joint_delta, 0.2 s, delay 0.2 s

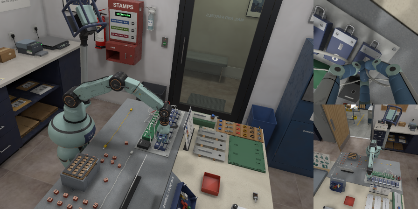R joints -3 50 67 -1 58 93, 633 33 952, 1 0 -100, 1 -100 1, 2, tips 0 -10 146, 8 2 144, -9 2 144. Torso joints 315. Base. Camera 882 -1197 2023, -21 82 -53, 95 29 8

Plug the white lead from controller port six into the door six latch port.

R500517489502500499506t500500500i502508506m500507506 T499 B500500500
